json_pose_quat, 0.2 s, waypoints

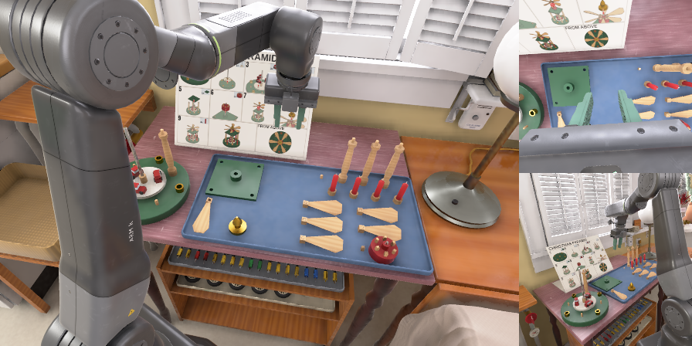R 609 -14 213, 18 10 -98, 43 -90 -1, 40. Base. Camera 61 -282 643, 60 38 -70, 54 -84 1
{"arm": {"position": [0.609, -0.014, 0.213], "rotation": [0.028, -0.971, -0.218, -0.097], "gripper": 0.040}, "base": [0.000, 0.000, 0.000]}

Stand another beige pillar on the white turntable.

{"arm": {"position": [0.645, -0.071, 0.212], "rotation": [0.020, -0.981, -0.167, -0.100]}}
